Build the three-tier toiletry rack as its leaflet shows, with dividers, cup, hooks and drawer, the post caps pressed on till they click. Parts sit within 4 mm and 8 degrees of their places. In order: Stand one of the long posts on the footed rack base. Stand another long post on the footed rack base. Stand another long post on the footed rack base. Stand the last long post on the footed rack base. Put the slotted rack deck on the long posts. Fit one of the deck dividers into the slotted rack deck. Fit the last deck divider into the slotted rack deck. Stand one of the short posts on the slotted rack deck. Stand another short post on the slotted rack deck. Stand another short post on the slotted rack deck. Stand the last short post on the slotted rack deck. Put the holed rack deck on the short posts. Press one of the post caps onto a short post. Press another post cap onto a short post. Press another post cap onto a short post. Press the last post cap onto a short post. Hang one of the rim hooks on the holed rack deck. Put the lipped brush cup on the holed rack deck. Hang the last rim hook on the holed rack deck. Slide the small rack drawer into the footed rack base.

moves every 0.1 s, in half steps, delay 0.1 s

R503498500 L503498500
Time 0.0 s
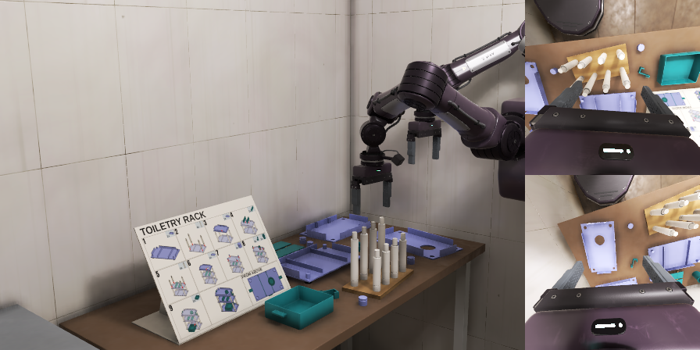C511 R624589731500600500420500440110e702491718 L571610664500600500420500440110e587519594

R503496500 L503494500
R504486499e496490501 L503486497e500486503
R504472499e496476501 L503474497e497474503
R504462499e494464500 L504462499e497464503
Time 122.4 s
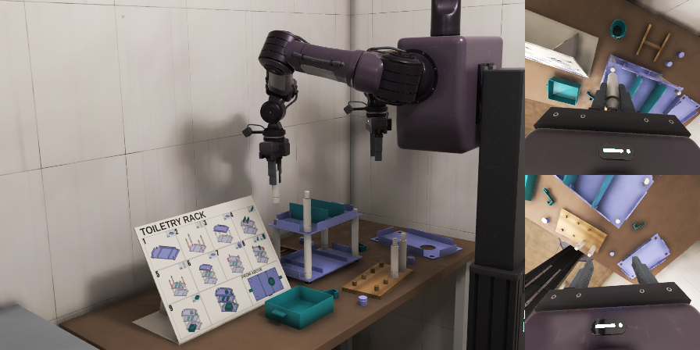C511 R583583716500600500501500600072e645500752 L503602698500600500547500588021e509502629

L502548496
L504522496
L503506497
hold
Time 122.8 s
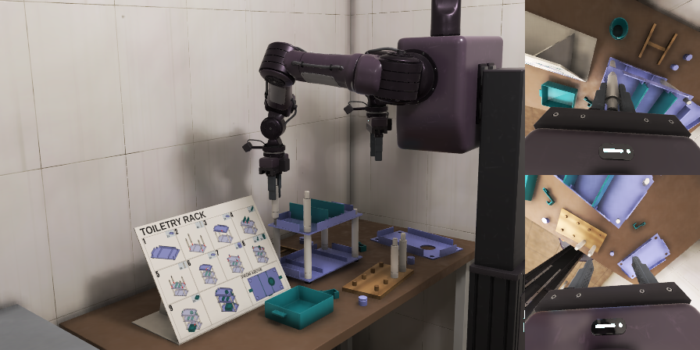C511 R583583716500600500501500600072e645500752 L503609698500600501547500588021e509506630

hold
hold
hold
L502498496
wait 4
L502500496
L502504496
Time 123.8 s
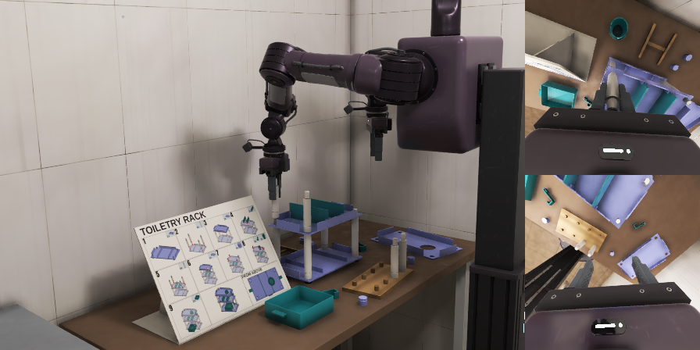C511 R583583716500600500501500600072e645500752 L503609698500600501547500588021e509506630

L502508496
L500508497
L500508497
L502508496
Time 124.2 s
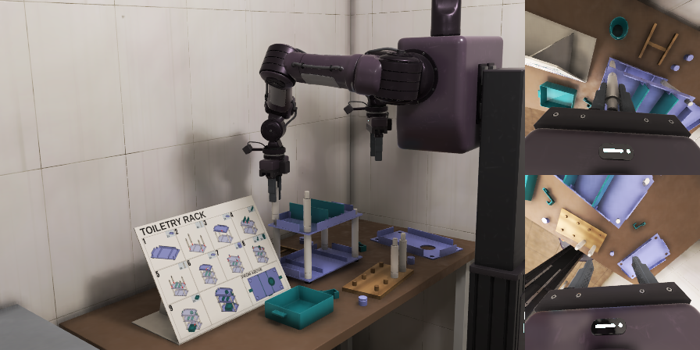C511 R583583716500600500501500600072e645500752 L503611698500600501547499588021e509508631

L502510496
L502510496
L502508496
L500508497
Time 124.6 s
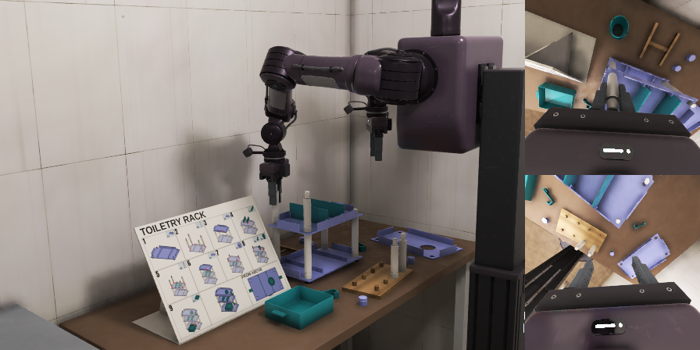C511 R583583716500600500501500600072e645500752 L503613698500600501547500588021e509509631

L500508497
hold
hold
L502500496500500500519
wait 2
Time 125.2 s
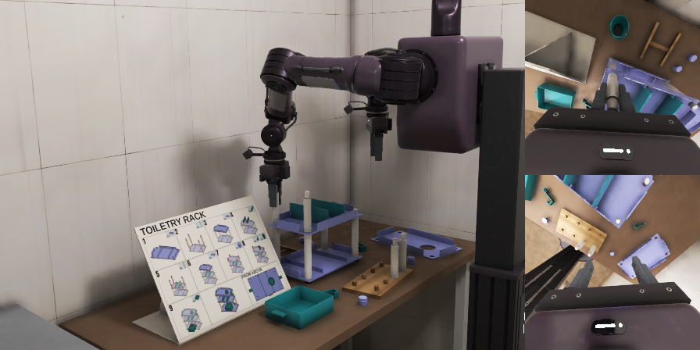C511 R583583716500600500501500600072e645500752 L503614698500600500547500588021e509510631

hold
hold
hold
R503502495500500500478 L500496497
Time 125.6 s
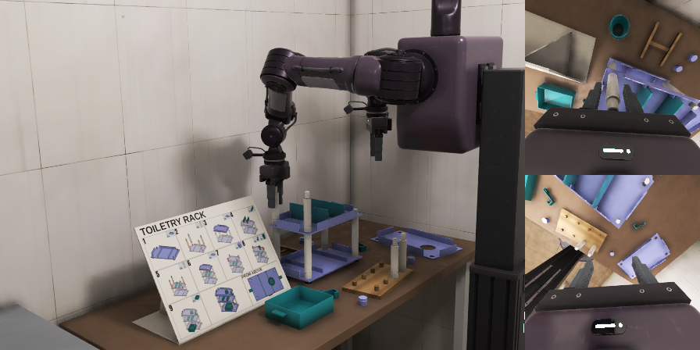C511 R583583716500600500501500600072e645500752 L503614698500600500547500588040e509510631

R508520485e492494500 L500478497
R516544473e482486498 L502456496
R521566460501502501500e470498500 L500436494
R526582451501506501500 L500426492
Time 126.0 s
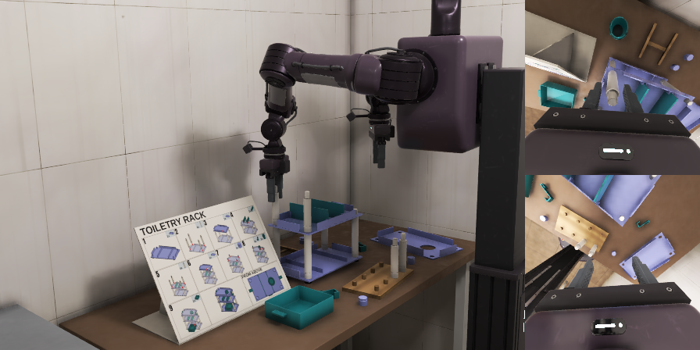C511 R585590712500600500501500600070e643498751 L503608698500600500547500588040e509507630

R531590448500506500500 L497434479
R531592448500506500500 L497448460500498500500
R529590448500508500500 L494462433500496500500
R527590446500506500500e462578499 L491468409499494499500e475472423
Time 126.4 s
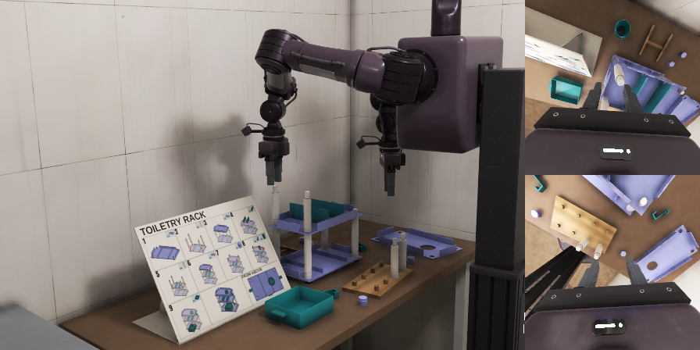C511 R592613700501600500507500600050e630510752 L502594690499600501545500589040e505497619

R529588448500504500500e473590494 L490474399499492499500
R528582451499504501500e479578489 L492476395500490500500
R523562463500504503500e482552489 L492480395500490500500
R516540475 L491482396499490499500
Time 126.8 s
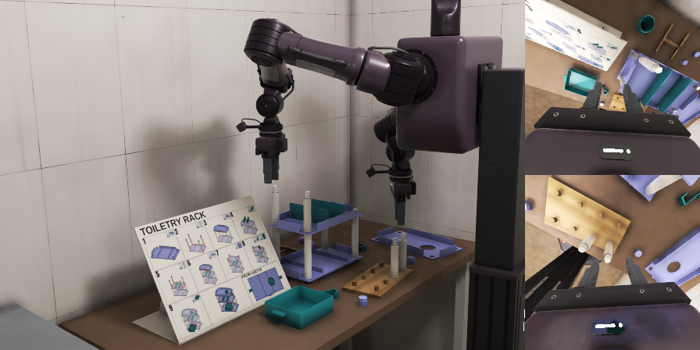C511 R598630691501600500510500600050e625524751 L500589670500600501540499592040e501493603

R506520489500500500500 L492484398499490499500
L493484399499492499500
R501498499 L492486400497494500500
L493488407499494501500e516506416
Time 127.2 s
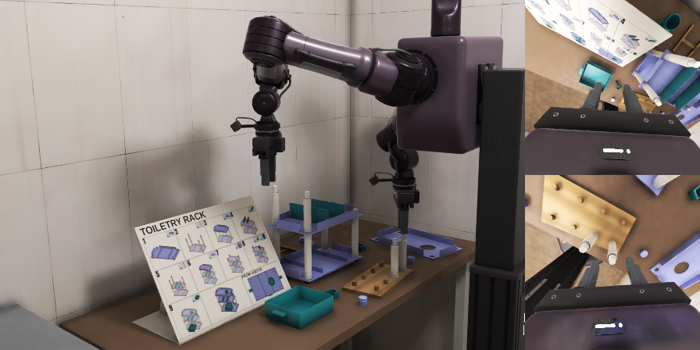C511 R599634688500600500510500599050e623529750 L498585645500600500533500594040e501494574

L497490430500496500500
L500492455
L500496479
hold
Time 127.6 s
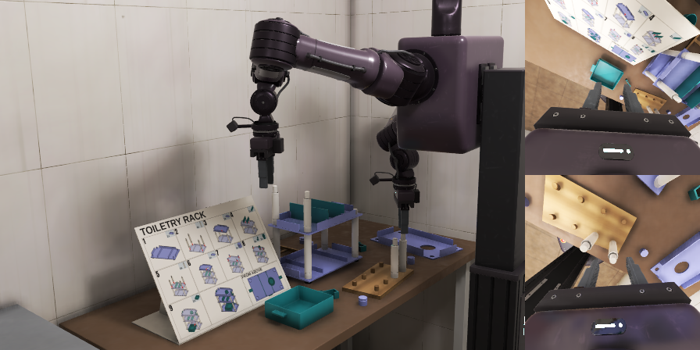C511 R599633688500600500510500599050e623529750 L497584633500600501531499595040e504495563

hold
hold
hold
hold
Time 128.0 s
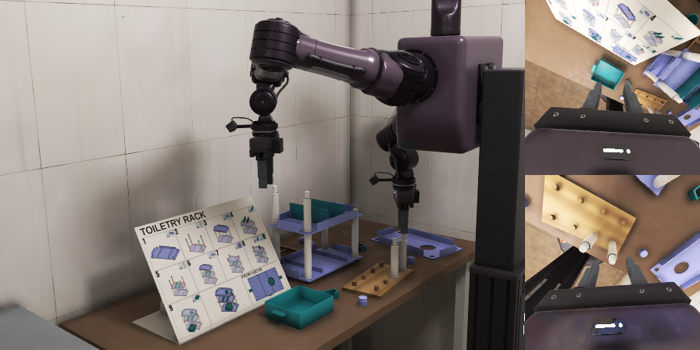C511 R599634689500600500510500599050e623529750 L496584634500600500531500595040e504495563

R503500500
R504500502 L504498502
L504498502
hold
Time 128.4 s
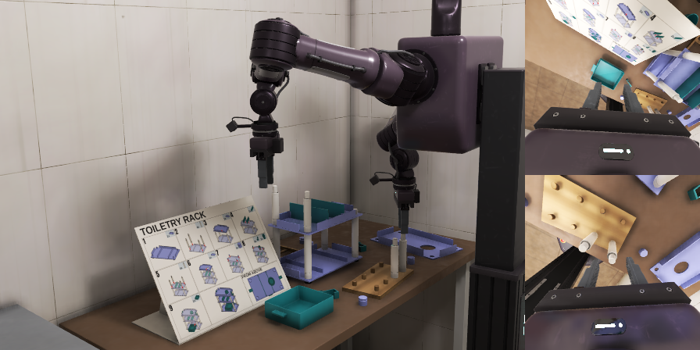C511 R599634689500600500510500599050e624529750 L497584634500600500531500595040e504495563

hold
hold
R501522499e509522498
R501546499e516542494
R503556500e512540492
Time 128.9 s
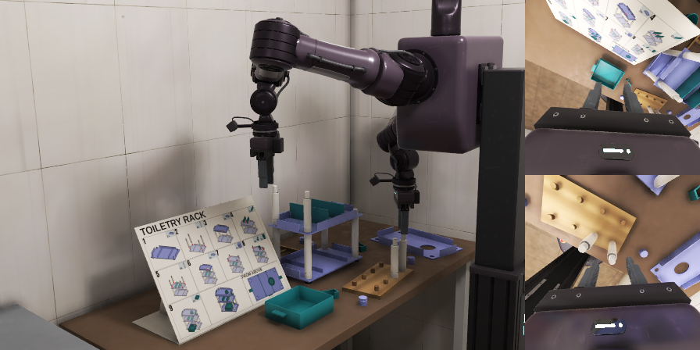C511 R599637689501600500510500599050e625534749 L497584634500600500531500595040e504495563

R503558500
R501552499
R501540499e506526492
R503522500
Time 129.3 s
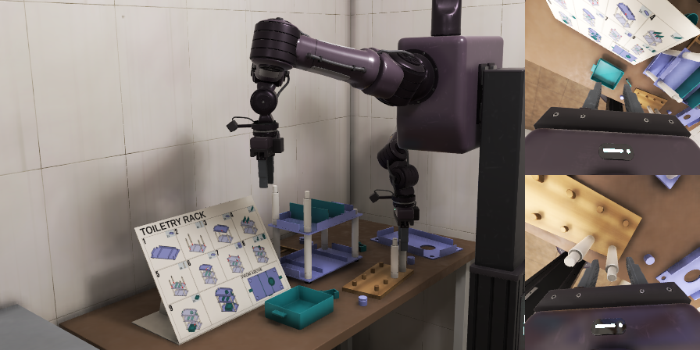C511 R599649689501600500510500599050e626540747 L497584634500600500531500595040e504495563

hold
hold
R501498499500500500460
R501500499500500500460
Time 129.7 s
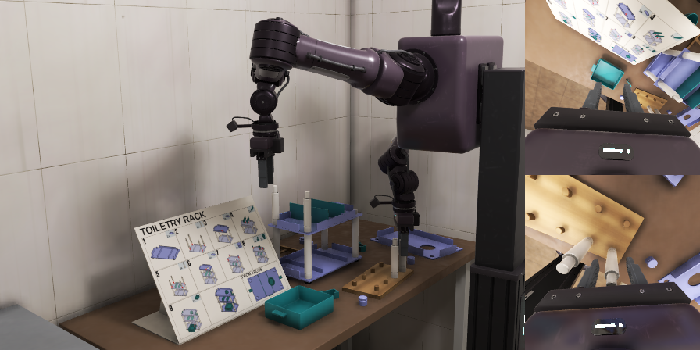C511 R599651689500600500510500599050e626541747 L497584634500600500531500595040e504495563

R500500500501500501460
hold
R504498499500500500460
R504498499500500500470
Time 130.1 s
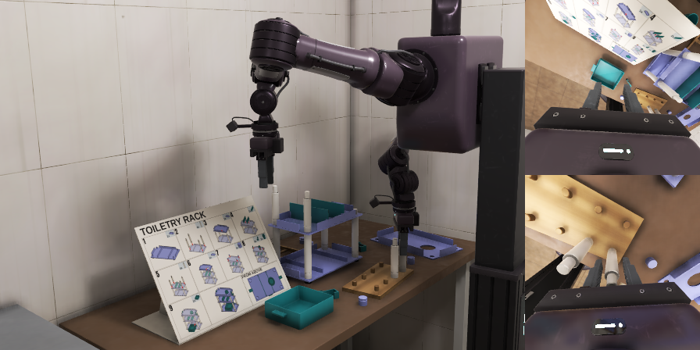C511 R599651689500600500510500599030e626541747 L497584634500600500531500595040e504495563

hold
hold
R500500500
hold
hold
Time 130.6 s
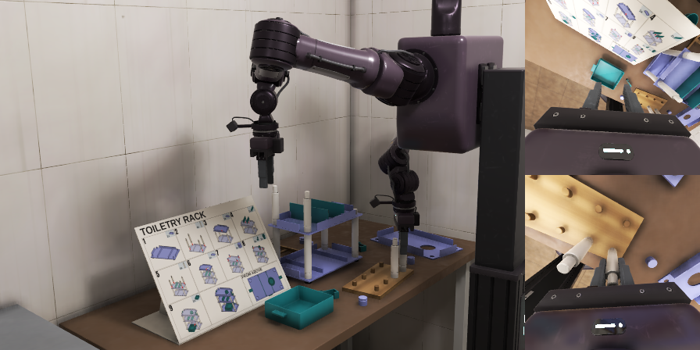C511 R599651689500600500510500599021e626541747 L497584634500600500531500595040e504495563

hold
R503478500
R501454501
R489436512500502500500
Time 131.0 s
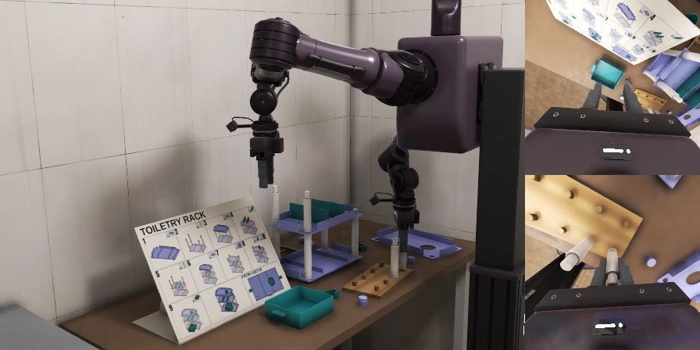C511 R599646689500600500510500599021e627539748 L497584634500600500531500595040e504495563

R476426527
R464422540500504500500
R456422550500506500500
R450424555500508500500
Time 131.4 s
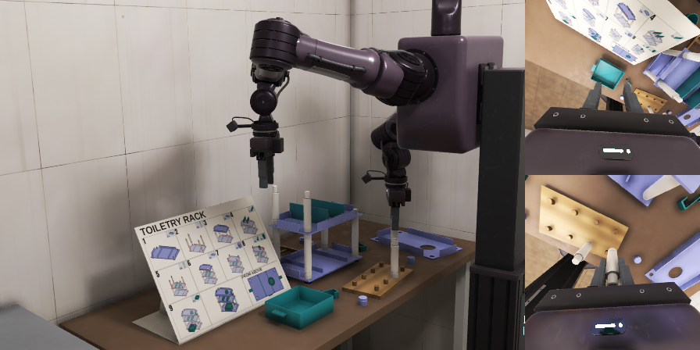C511 R591629697499600500513500599021e631528752 L497584634500600500531500595040e504495563

R449426556501508499500
R447428558501508499500e500452506
R444430558500508500500e496452501
R444436558500506500500e492456500
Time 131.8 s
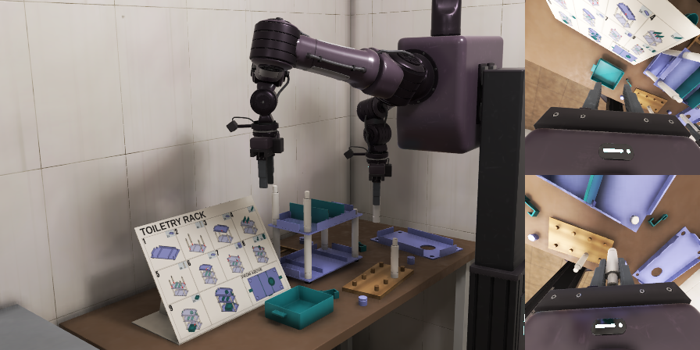C511 R579613710500600500520500598021e632517753 L497584634500600500531500595040e504495563

R447442558500504500500e486454496
R456460550e482464495
R467484538501502501500e483480496
R482510522e483502496
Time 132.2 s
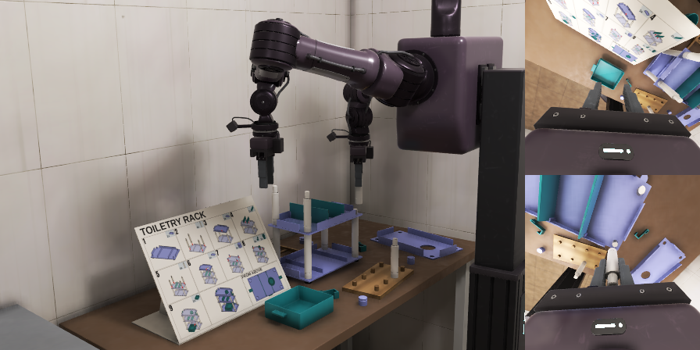C511 R568605721500600500522500598021e630509752 L497584634500600500531500595040e504495563

R495526507
R501520499
hold
hold
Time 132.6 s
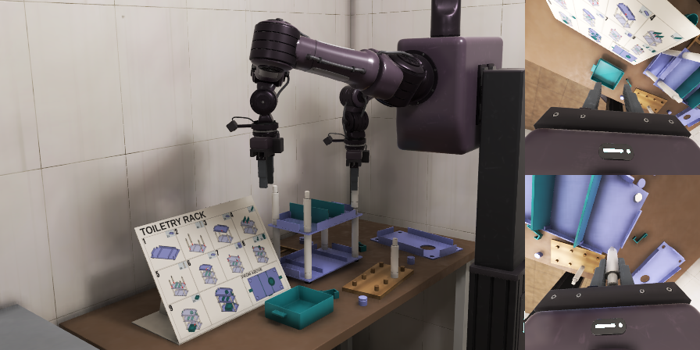C511 R567609722500600501522500598021e628511752 L497584634500600500531500595040e504496563

R503498500
hold
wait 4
R503500497
R503502497
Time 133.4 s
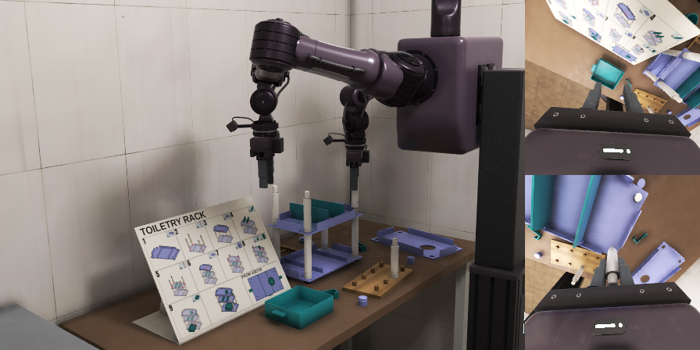C511 R567609722500600501522500597021e629511752 L497584634500600500531500595040e504496563

R501506499
R503508500
R503508500
R503508500
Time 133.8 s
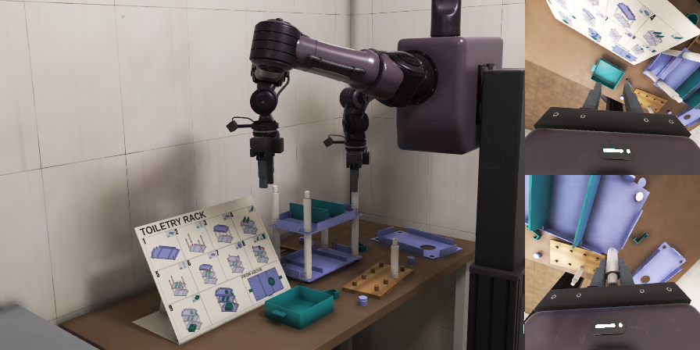C511 R567610722500600501522500597021e628512752 L497584634500600500531500595040e504496563

R501510499
R501510499
R501508499
R503508500
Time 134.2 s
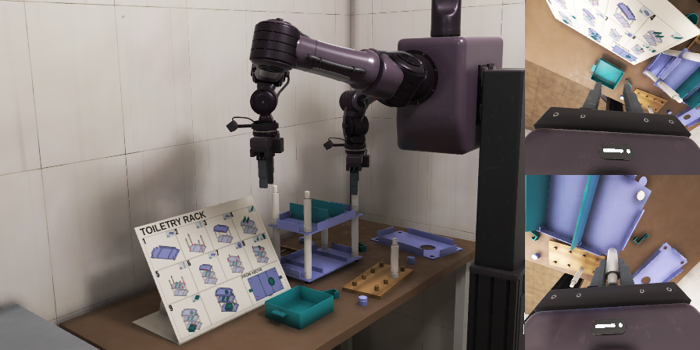C511 R567613722500600501522500597021e628513752 L497584634500600500531500595040e504496563

R504508499
R503508497500502500500
R501506499
R501502501500500500500
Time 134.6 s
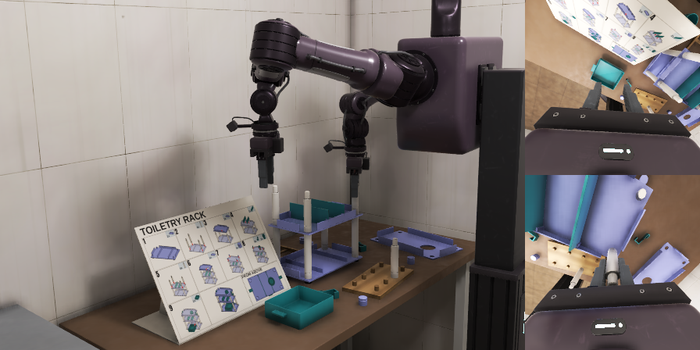C511 R567614722500600500523500597021e627514752 L497584634500600500531500595040e504496563

R503498500
hold
hold
hold
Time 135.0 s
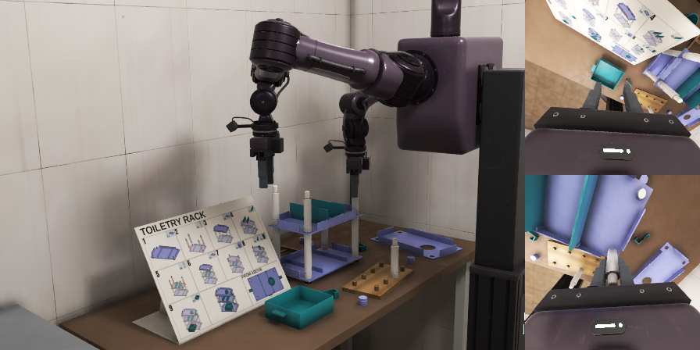C511 R567614722500600500523500597021e627514752 L497584634500600500531500595040e504496563

hold
hold
R501500499500500500519
hold
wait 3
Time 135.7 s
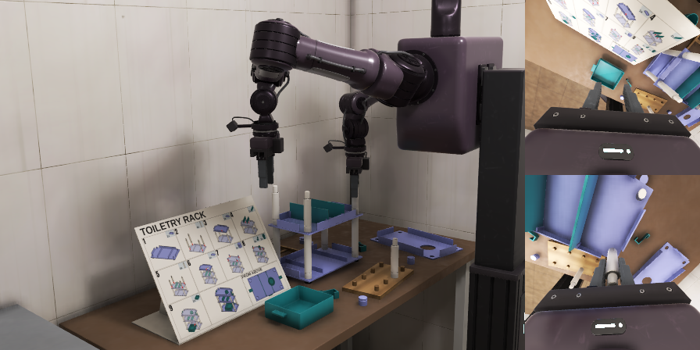C511 R567614722500600500523500597029e627514752 L497584634500600500531500595040e504496563

hold
R503488500
R503468500
R501446499
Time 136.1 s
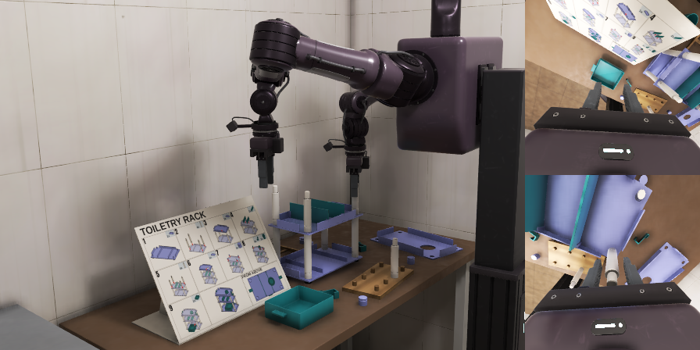C511 R567611722500600500523500597040e628513752 L497584634500600500531500595040e504496563

R503430497e506456498
R503424495e502436493
R508430488e503438492
R516454473500498500510e502462493
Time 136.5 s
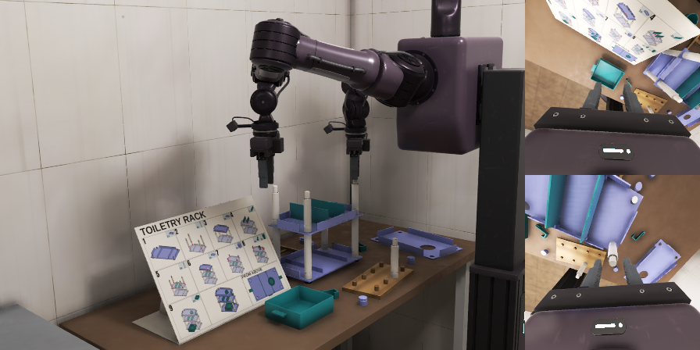C511 R568596721499600500523500597040e630501751 L497584634500600500531500595040e504496563

R524484457
R530514444499496499500
R535538431
R538552426500496500500
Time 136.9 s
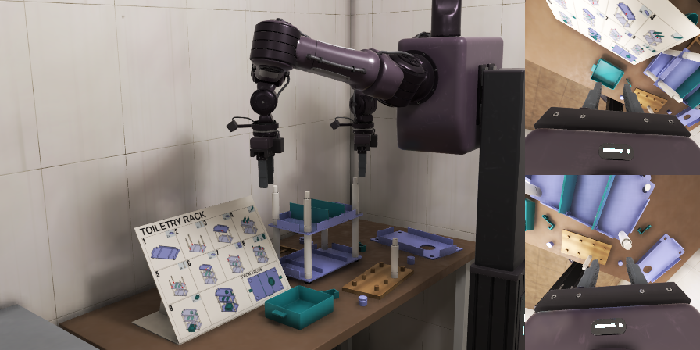C511 R574598709500600500520500598050e628502751 L497584634500600500531500595040e504496563

R538558429500494500500
R537562430500492500500e447534491
R535564431500492500500e444540488
R535566434500494500500e443552484
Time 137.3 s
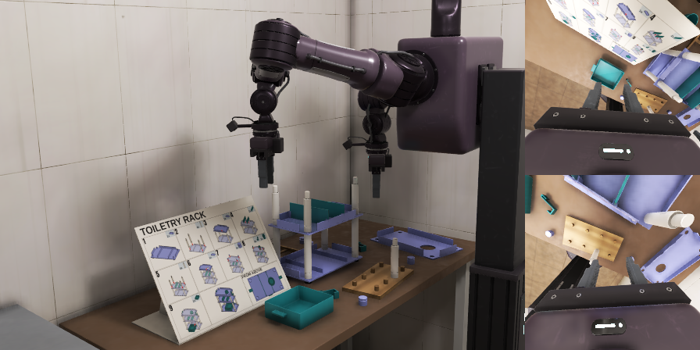C511 R582611693500600500515500599050e616510749 L497584634500600500531500595040e504496563

R535568434500494500500e442558480
R533568438499494501500e448558474 Le498502504
R530568447
R522558459500498500500
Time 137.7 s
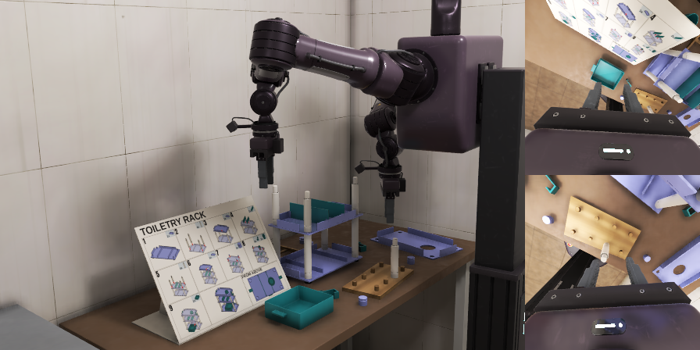C511 R588627680500600500512500599050e604523743 L497584634500600500531500595040e504496563

R516544475
R509526489
R506510498
R503502500499500501500
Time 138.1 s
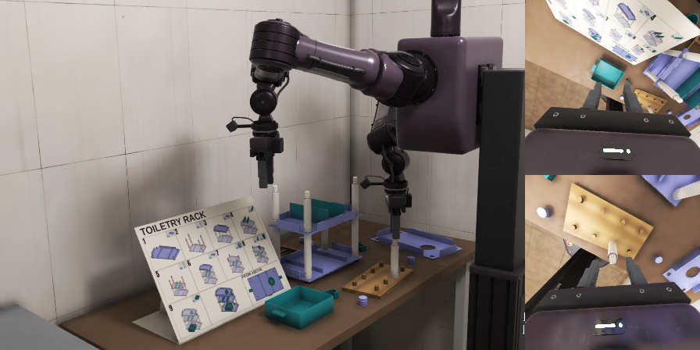C511 R590634676501600500511500599050e601529741 L497584634500600500531500595040e504496563

hold
R503498500
hold
hold
hold
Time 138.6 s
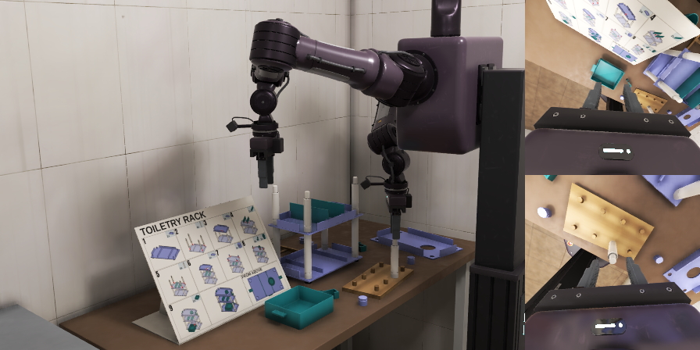C511 R590634676500600500511500599050e602529741 L497584634500600500531500595040e504496563

hold
R501500501
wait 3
R504522502500498500500
R504544502
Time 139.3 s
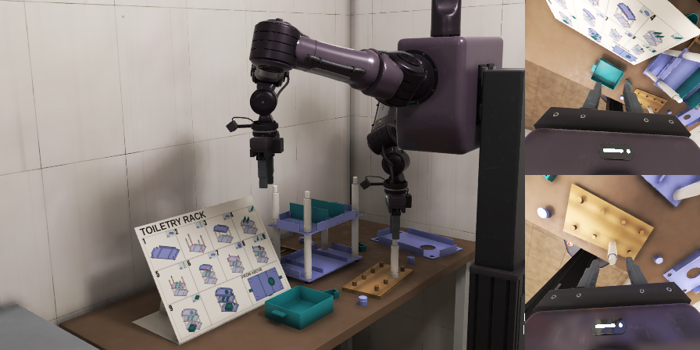C511 R590634676500600500511500599050e602529741 L497584634500600500531500595040e504496563

R503556500
R503558500e520550496
R503552500e526548499
R503540500e521538497
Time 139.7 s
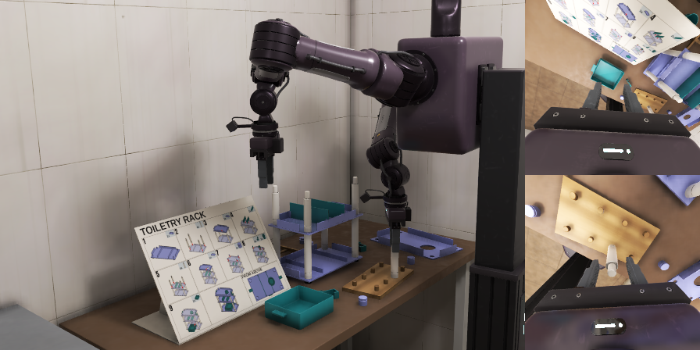C511 R590647676501600500510500599050e605540740 L497584634500600500531500595040e504496563

R503522500
hold
hold
R501498501500500500460
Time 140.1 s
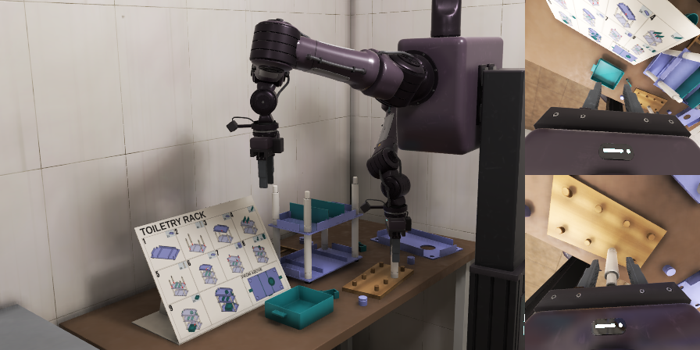C511 R590651677500600500510500599050e607543739 L497584634500600500531500595040e504496563

R503498500500500500460
R503500500500500500460
hold
R503498500500500500463
R501498499
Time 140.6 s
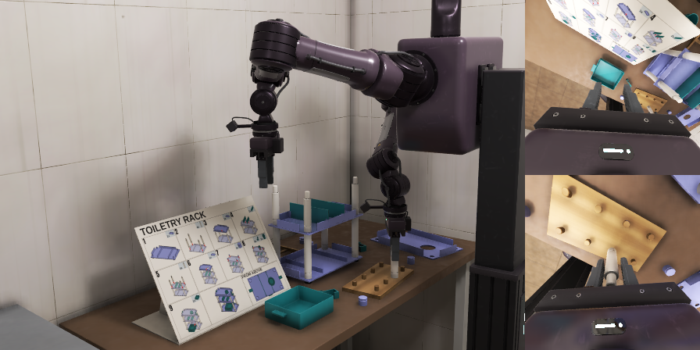C511 R590651677501600500510500599021e607543739 L497584634500600500531500595040e504496563

hold
hold
hold
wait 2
R503478500
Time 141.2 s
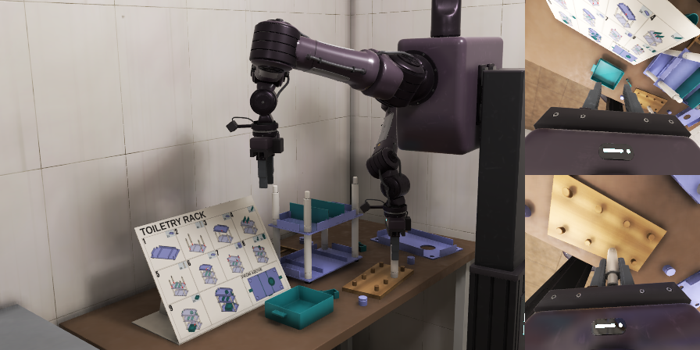C511 R590651676501600500510500599021e606543739 L497584634500600500531500595040e504496563

R501454501
R498430504
R497414508
R490406519500502500500
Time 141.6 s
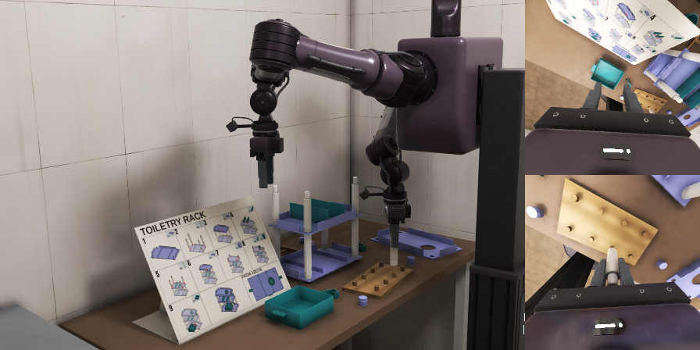C511 R589637677500600500510500599021e607535743 L497584634500600500531500595040e504496563

R483402529
R477404537500502500500
R473408545e530426519
R470410551501502499500e526414514
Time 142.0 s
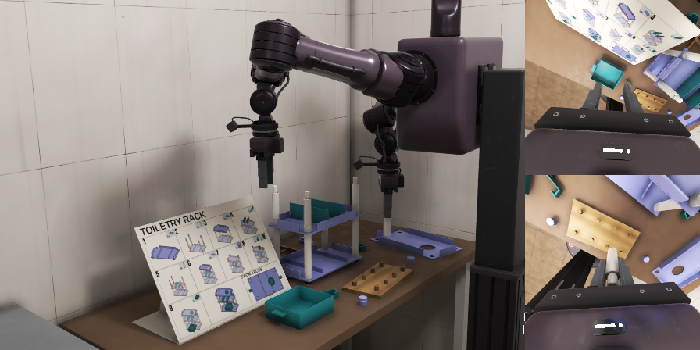C511 R585618684500600499512501599021e611524747 L497584634500600500531500595040e504496563

R467414553e529412509
R463418554500504500500e537414505
R463422557e541422501
R461422561500504500500e534430494
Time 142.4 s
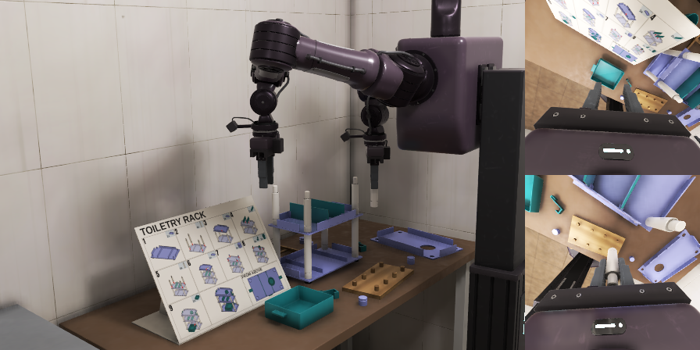C511 R577599696500600500514500599020e618505749 L497584634500600500531500595040e504496563

R459426563e529436490
R456428565500504500500e522446489
R456430565e515448484
R455432567500504500500e505454482
